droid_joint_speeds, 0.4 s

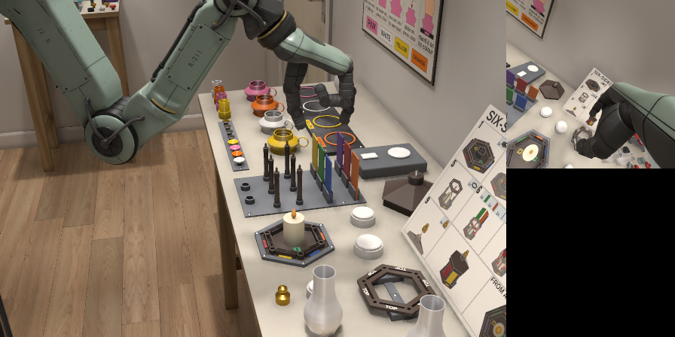R joints 41 20 124 13 -106 -15, 519 -296 1143, 4 -5 -100, 95 -32 5, 36, tips 20 18 149, 20 94 150, 8 52 89, -13 48 80. Torso joints 767. Base. Camera 22 -1108 1556, 36 80 -47, 90 -43 -3

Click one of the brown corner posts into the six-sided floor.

[-0.06, -0.06, 0.02, 0.00, 0.04, -0.02, 0.70, 0.000, 0.000, 0.000, 0.000, -0.004, 0.001, 0.000, 0.000, 0.000, 0.000, 0.000, 0.000, 0.000, 0.000, 0.000, 0.004]
